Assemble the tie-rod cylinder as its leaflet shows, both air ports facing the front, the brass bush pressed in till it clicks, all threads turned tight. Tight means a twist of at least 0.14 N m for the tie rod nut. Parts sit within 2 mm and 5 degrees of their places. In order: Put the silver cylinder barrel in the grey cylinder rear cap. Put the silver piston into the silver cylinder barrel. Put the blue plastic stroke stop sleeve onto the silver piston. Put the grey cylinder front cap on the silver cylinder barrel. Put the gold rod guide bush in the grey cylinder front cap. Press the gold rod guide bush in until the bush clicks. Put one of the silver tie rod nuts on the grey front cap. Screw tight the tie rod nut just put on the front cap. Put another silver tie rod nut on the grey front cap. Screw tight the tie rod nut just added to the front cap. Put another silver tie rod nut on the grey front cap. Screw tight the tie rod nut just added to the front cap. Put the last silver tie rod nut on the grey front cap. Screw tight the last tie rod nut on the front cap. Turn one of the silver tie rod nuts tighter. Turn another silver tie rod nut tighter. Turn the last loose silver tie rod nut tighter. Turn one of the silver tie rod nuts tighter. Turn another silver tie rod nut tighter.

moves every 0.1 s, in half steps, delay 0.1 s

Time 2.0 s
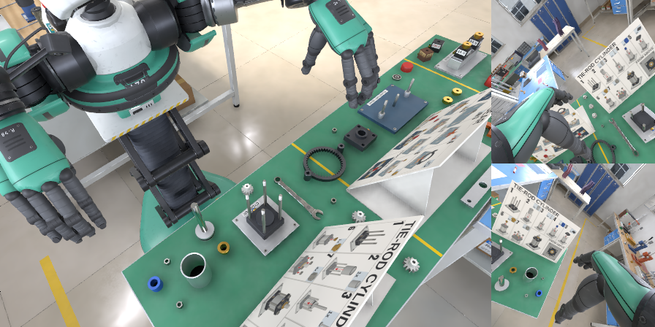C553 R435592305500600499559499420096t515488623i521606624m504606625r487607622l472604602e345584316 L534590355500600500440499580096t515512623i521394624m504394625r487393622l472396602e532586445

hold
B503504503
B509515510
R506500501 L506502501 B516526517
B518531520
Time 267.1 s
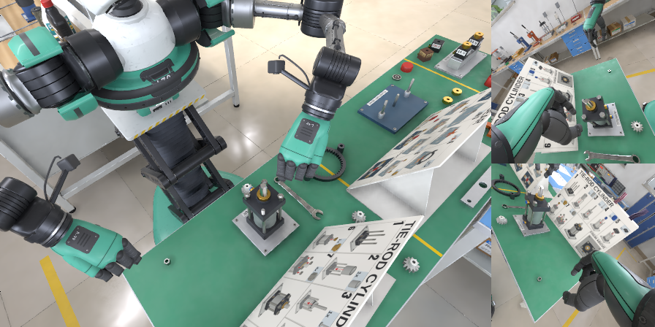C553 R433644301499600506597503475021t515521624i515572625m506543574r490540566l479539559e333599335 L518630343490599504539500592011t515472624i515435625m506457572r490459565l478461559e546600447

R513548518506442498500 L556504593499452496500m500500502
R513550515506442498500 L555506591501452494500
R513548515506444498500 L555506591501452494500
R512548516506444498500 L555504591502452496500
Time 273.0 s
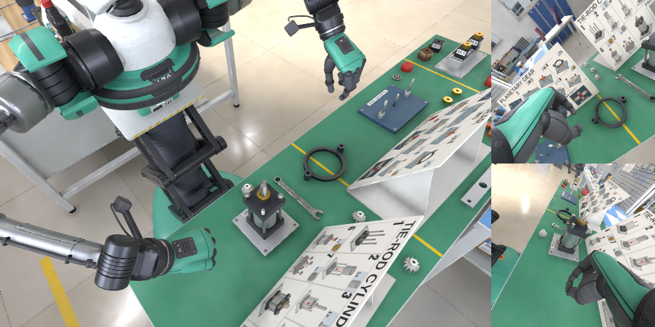C553 R472654306493599513590500543001t515534624i516557625m507545563r490542556l478542551e378589311 L552633399500600500442500582011t515472624i515435625m506457574r490460566l478461559e527594503

R584448520499476498500e592482497
R578448529500476500500
R570448535500478500500
R552458537499482498500
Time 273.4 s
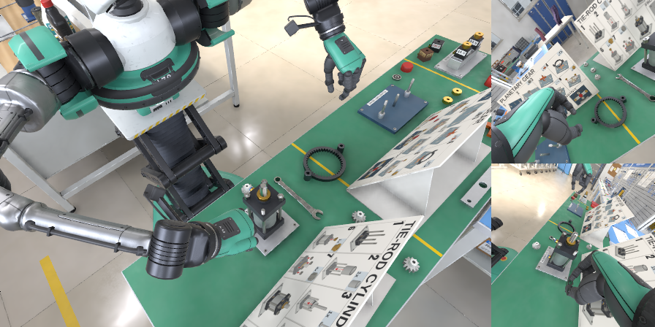C553 R491641313491599511580500560001t515534624i516557625m507545563r490542556l478542551e397586311 L552633399500600500442500582011t515472624i515435625m506457574r490460566l478461559e527594503

R538466534500484497500
R539462543502482499500e549484513
R547462550500480500500e556482519
R541490542500484500500e551496515
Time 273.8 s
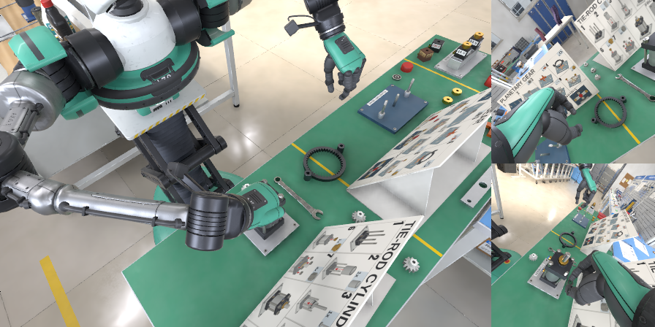C553 R500633322490599510571500571001t515534624i516557625m507545563r490542556l478542551e408583314 L552632399501600500442501582011t515472624i515435625m506457574r490460566l478461559e527594503

R524526527500490500500
R510536510
R501528502
R497516500
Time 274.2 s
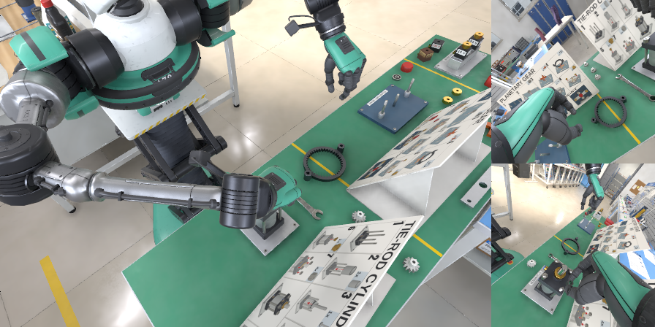C553 R504639325490599510568500574001t515534624i516557625m507545563r490542556l478542551e413586315 L552633399500600500442500582011t515472624i515435625m506457574r490460566l478461559e528595503

hold
hold
hold
hold
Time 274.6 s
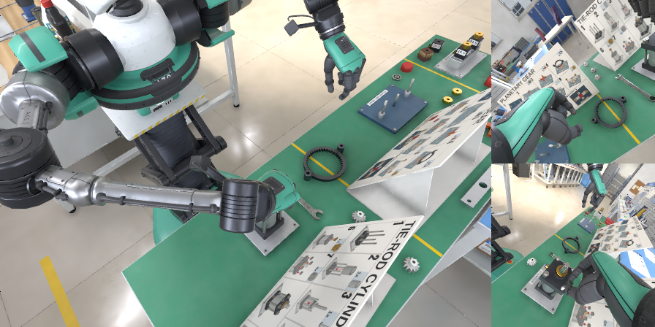C553 R504640325490599510568500574001t515534624i516557625m507545563r490542556l478542551e412586314 L552633399500600500442500582011t515472624i515435625m506457574r490460566l478461559e527595503

hold
R500498500500498500500
hold
hold
hold
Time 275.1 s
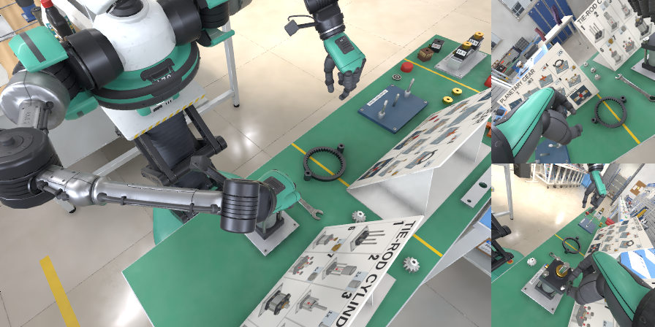C553 R504640325490599510567500574001t515534624i516557625m507545563r490542556l478542551e413586315 L552633399500600500442500582011t515472624i515435625m506457574r490460566l478461559e527595503

R494510499
R492520499
R493522498
R499516498
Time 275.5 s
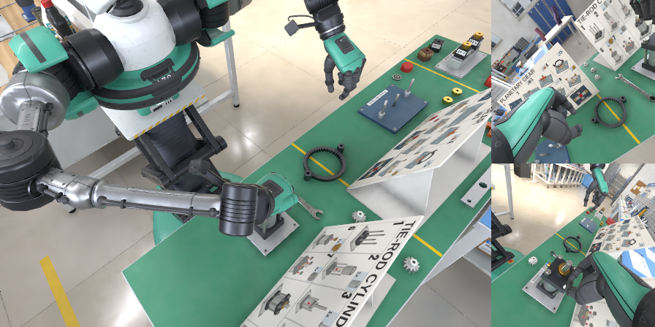C553 R503643325490599510567500574001t515534624i516557625m507545563r490542556l478542551e412588314 L552633399500600500442500582011t515472624i515435625m506457574r490460566l478461559e527595503

R500508500
hold
hold
R500508500
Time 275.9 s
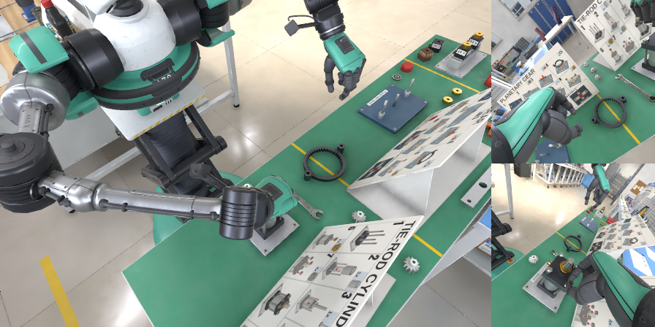C553 R503644325490599510567500574001t515534624i516557625m507545563r490542556l478542551e412589314 L552633399500600500442500582011t515472624i515435625m506457574r490460566l478461559e527595503

R500516500
R500512500
hold
hold
R500502500500516500500e485488496
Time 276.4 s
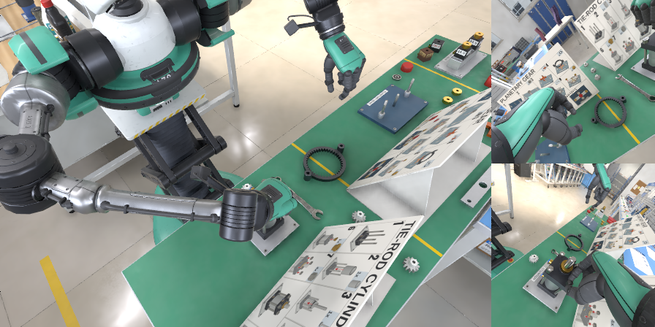C553 R503646325490599510567500574001t515534624i516557625m507545563r490542556l478542551e412590314 L552633399500600500442501582011t515472624i515435625m506457574r490460566l478461559e527595503

R499500498500538500500
R498500497498570501500
R498502497498594501500e435440496
R498502497500594500500
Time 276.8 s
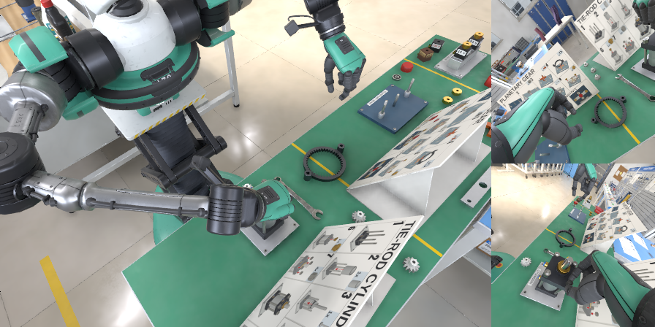C553 R503646325493599512590500544002t515534624i516557625m507545563r490542556l478542551e401582312 L552633399500600500442500582011t515472624i515435625m506457574r490460566l478461559e527595503

R498502497500586500500e480404527
R499502498498578501500
R499500498498562501500 L502500499
R500500497500548500500e545404571
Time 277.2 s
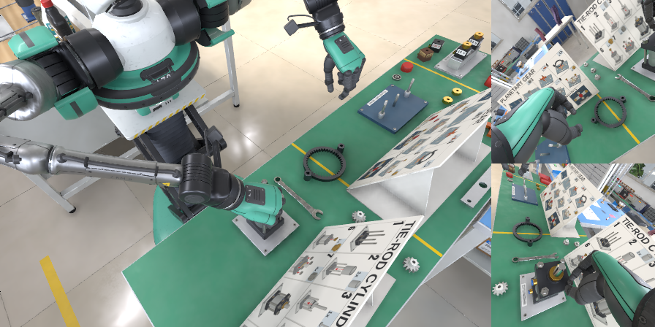C553 R502646325502599514599500486002t515534624i516557625m507545563r490542556l478542551e401560321 L552633399500600500442500582011t515472624i515435625m506457574r490460566l478461559e528594503

R499500496500544500500e543426565
R498500494498544501500e527456544
R499500496498544501500e520476527
R498500497498554501500e515490514
